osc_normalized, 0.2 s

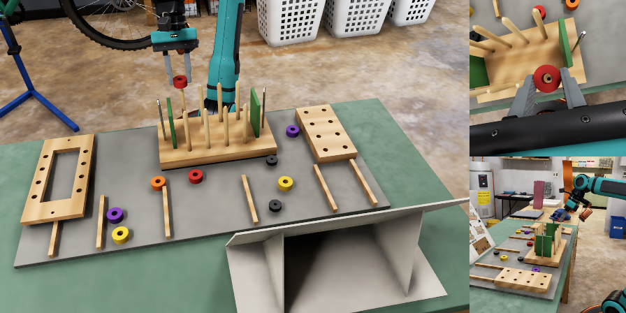R 428 -84 196, 46 7 -89, 14 -99 0, 35. Camera 1290 29 749, -72 2 -70, 4 100 -1

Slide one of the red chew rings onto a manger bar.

[0.000, 0.000, -0.120, 0.000, 0.000, 0.000, 1.00]
